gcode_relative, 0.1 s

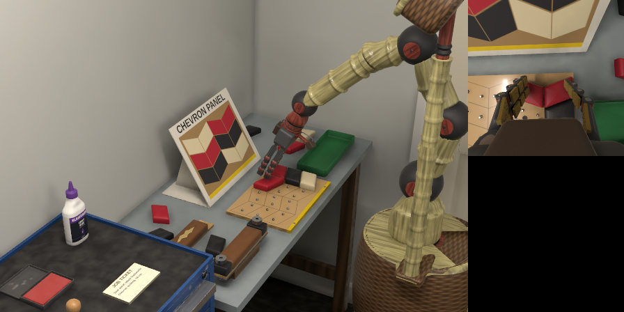R 528 14 59, 40 2 -92, 7 -100 1, 84. Camera -485 1854 1268, 47 -74 -49, -85 -53 0

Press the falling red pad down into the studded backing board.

G91 G1 X-0.2 Y0.4 Z0.1 A0.0 B0.0 C0.0 S81.2
